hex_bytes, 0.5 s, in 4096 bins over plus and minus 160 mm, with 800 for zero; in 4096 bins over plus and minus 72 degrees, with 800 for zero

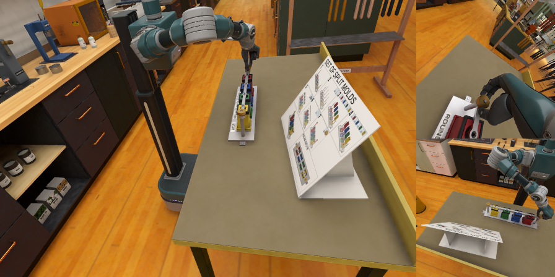R 128 496 1150, 0 100 0, 32 0 95, 23, tips 12 28 124, 24 66 125, 6 66 125, -10 40 60, -21 40 54. Base. Camera 1481, -9 62 78, 99 14 0

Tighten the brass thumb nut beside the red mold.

8008008008028049EDEA580E8037F680080080080080080080280E7E57FC80F7E3800800800
